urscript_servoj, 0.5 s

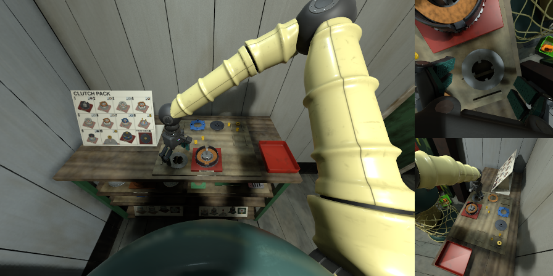R joints 123 13 55 116 -63 -52 35, 564 102 857, -6 5 -100, -74 67 7, 112. Torso joints 544. Base. Head -5 45. Camera 132 -7 1395, 71 -7 -71, -9 -100 0
servoj([2.1460, 0.2193, 0.9595, 2.0177, -1.1015, -0.9155, 0.6130])
rq_move(1)
set_torso([0.544])
set_base([0.000, 0.000, 0.0000])
set_head([-0.0944, 0.7826])

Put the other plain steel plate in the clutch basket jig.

servoj([2.1103, 0.2117, 0.9439, 2.0211, -1.1498, -0.8898, 0.6051])
rq_move(17)
set_base([0.000, 0.000, 0.0006])
